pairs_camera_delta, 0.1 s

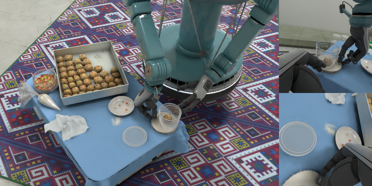R 47 87 1072, 41 74 53, -84 8 54, 0, tips 15 38 124, 16 56 125, 7 43 70. L 156 22 1115, -78 37 51, 12 -71 69, 95, tips 15 8 124, 21 -102 125, 4 -102 126. Camera 851, 2 -70 -72

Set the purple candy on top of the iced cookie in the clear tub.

R: position x=-1 y=-3 z=-2 thumb thumb_x=+0 thumb_y=+0 thumb_z=+0 index index_x=+0 index_y=-1 index_z=+0 middle middle_x=+0 middle_y=+0 middle_z=+0 | L: grip=-1 thumb thumb_x=+0 thumb_y=+0 thumb_z=+1 index index_x=+0 index_y=+0 index_z=+0 middle middle_x=+0 middle_y=+1 middle_z=+0
